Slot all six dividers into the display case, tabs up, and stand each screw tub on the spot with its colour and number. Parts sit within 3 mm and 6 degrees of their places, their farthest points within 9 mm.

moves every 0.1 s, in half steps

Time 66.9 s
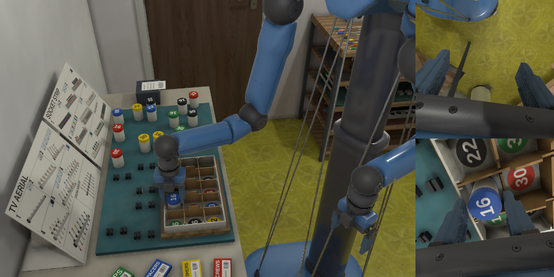C538 R464741475500600502600500496053e532687515 L594733427500600500554500416094e661669471

hold
hold
hold
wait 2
R500486500
R500474500
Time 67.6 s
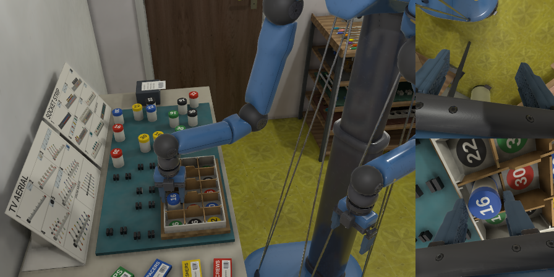C538 R464740475500600502600500496052e532687515 L594733427500600500554500416094e661669471

R498474502500502500500
R498480509500506500500
R492488530500516500500
R487496556500530500511
R481498586500548500500
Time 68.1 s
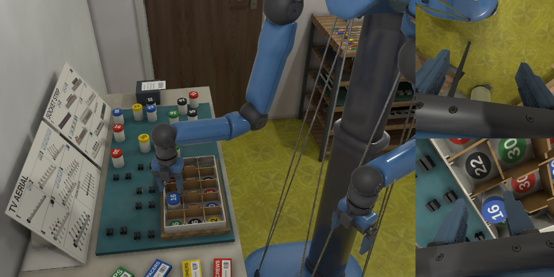C538 R462736484501600502597500478052e532687517 L595733427500600500554500416094e661669471

R475500609500562500500
R471500620500568500500
R470500624500570500500
R470500624500570502500
R470500622500570502500
